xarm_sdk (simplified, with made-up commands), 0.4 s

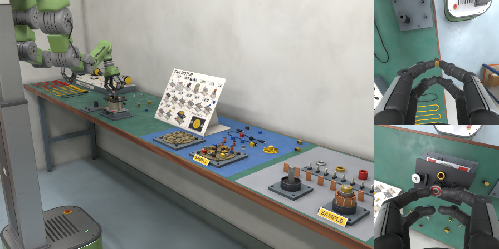R 493 88 139, 9 -24 -97, -25 93 -26, 16, tips 19 -16 130, 18 16 130, -18 10 128, -18 -11 128. L 371 461 175, 0 -1 -100, -99 14 0, 4, tips 19 10 146, 18 -10 146, -18 -4 145, -18 6 145. Base. Camera -548 -1906 641, 58 75 -30, 79 -62 -2
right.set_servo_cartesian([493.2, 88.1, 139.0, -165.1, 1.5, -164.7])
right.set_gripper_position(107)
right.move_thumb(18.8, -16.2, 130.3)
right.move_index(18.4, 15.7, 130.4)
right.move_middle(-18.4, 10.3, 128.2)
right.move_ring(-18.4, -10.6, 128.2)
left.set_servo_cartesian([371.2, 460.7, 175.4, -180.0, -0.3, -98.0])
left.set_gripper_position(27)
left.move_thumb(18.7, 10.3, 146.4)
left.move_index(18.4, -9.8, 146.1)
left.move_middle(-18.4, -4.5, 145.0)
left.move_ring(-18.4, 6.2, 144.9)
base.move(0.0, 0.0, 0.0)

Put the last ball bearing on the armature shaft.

right.set_servo_cartesian([493.9, 86.1, 136.1, -165.2, 1.5, -164.8])
right.set_gripper_position(8)
right.move_thumb(18.7, -11.1, 127.8)
right.move_index(19.4, 9.9, 128.5)
right.move_middle(-18.4, 11.0, 128.3)
right.move_ring(-18.4, -11.3, 128.3)
left.set_servo_cartesian([371.5, 460.9, 175.2, -180.0, -0.4, -98.0])
left.set_gripper_position(0)
left.move_thumb(18.7, -3.3, 140.3)
left.move_index(18.4, 9.6, 136.9)
left.move_middle(-18.4, 11.8, 136.7)
left.move_ring(-18.4, -10.6, 136.6)
